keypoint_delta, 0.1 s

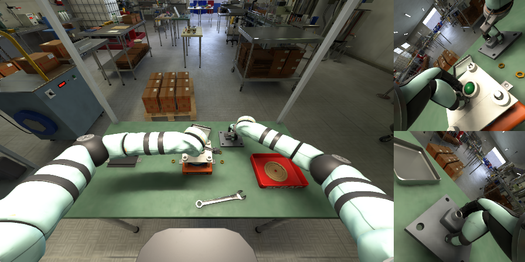R 196 572 495, 0 100 0, -1 0 100, 46, tips 13 10 104, 18 69 105, 4 69 105. L 0 486 348, 1 100 1, 2 1 -100, 15, tips 13 -25 104, 17 -50 105, 3 -56 105. Base. Head 0 42. Camera 598, 0 73 69, 100 0 0

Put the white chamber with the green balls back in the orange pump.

R500500500499500505500500496t500500500i500500500m500500500 L500514500499499515500499485t500480492i501510496m501511495
